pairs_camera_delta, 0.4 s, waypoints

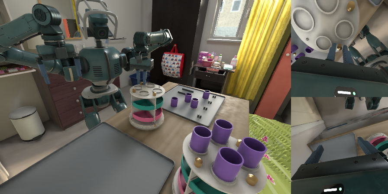R -327 -82 527, -1 89 45, 64 -34 69, 110. L -21 -80 694, -2 89 45, -94 -16 29, 22. Base. Camera 1240, 2 -89 -46

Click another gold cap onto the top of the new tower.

R: position x=+0 y=+0 z=+0 | L: position x=+0 y=-14 z=-8 rotation rx=+0.0 ry=+0.0 rz=+0.0 | base forward=+0 left=+0 turn_left=+0.0
